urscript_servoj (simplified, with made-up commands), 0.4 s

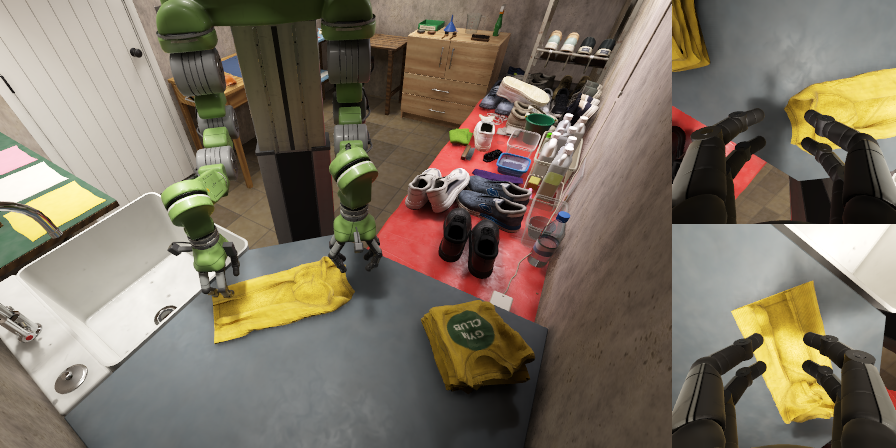R joints -5 -12 77 51 113 156 -58, 503 -161 985, 0 0 -100, -100 7 0, 44, tips 19 -30 147, 18 30 147, -18 30 147, -18 -30 147. L joints -5 -21 91 46 58 -146 151, 499 160 1011, 7 0 -100, -4 -100 0, 44, tips 18 30 146, 18 -30 146, -18 -30 147, -18 29 147. Torso joints 755. Base. Camera 998 98 1621, -72 3 -69, 8 100 -5
right: servoj([-0.0873, -0.2118, 1.3359, 0.8967, 1.9757, 2.7212, -1.0056])
right: rq_move(166)
right: set_thumb([0.019, -0.030, 0.147])
right: set_index([0.018, 0.030, 0.147])
right: set_middle([-0.018, 0.030, 0.147])
right: set_ring([-0.018, -0.030, 0.147])
left: servoj([-0.0938, -0.3612, 1.5877, 0.7969, 1.0145, -2.5492, 2.6407])
left: rq_move(166)
left: set_thumb([0.018, 0.030, 0.146])
left: set_index([0.018, -0.030, 0.146])
left: set_middle([-0.018, -0.030, 0.147])
left: set_ring([-0.018, 0.029, 0.147])
set_torso([0.755])
set_base([0.000, 0.000, 0.0000])

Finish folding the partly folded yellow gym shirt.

right: servoj([-0.1277, -0.2506, 1.3377, 0.9469, 1.9397, 2.7628, -0.8919])
right: rq_move(167)
left: servoj([-0.0944, -0.3053, 1.4861, 0.7972, 0.9694, -2.4583, 2.5961])
left: rq_move(169)
left: set_thumb([0.018, 0.029, 0.146])
left: set_index([0.018, -0.029, 0.146])
set_base([0.000, 0.000, -0.0003])
